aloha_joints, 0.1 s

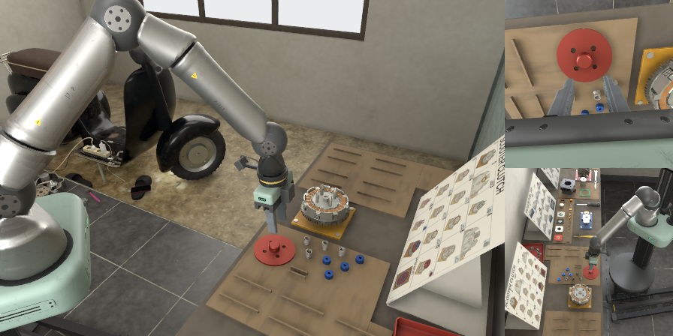R joints -17 43 -28 103 26 37 26, 573 -53 881, 6 -6 -100, 77 64 1, 40. Torso joints 542. Base. Camera 289 -692 1506, 28 78 -56, 94 -35 -3
[-0.290, 0.744, -0.487, 1.791, 0.447, 0.648, 0.446, 0.36, 0.542, 0.000, 0.000, 0.000]

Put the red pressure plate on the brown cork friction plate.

[-0.227, 0.791, -0.434, 1.773, 0.479, 0.674, 0.402, 0.36, 0.542, 0.000, 0.000, 0.000]
